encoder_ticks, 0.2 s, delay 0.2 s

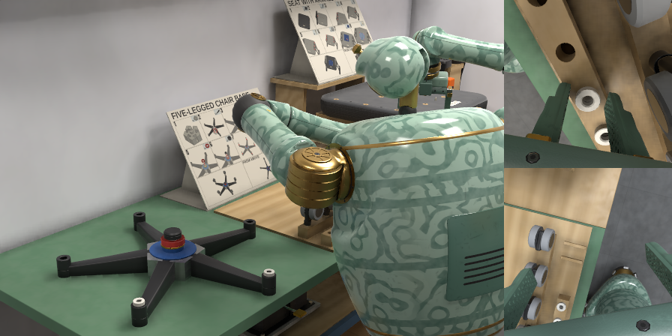R joints 156 62 -113 115 149 -124 132, 477 -330 273, 18 -14 -97, -64 -77 0, 110. L joints 119 2 -107 109 121 -84 25, 396 -49 48, 1 0 -100, 97 -23 1, 36. Torso joints 174. Base. Camera -994 944 758, 84 -43 -32, -45 -89 0
3828,2748,757,3358,3742,640,3548,110,3403,2069,833,3283,3422,1093,2332,36,174,0,0,2048

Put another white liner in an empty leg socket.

3828,2748,757,3358,3742,640,3548,110,3403,2069,833,3281,3423,1093,2330,0,174,0,0,2048
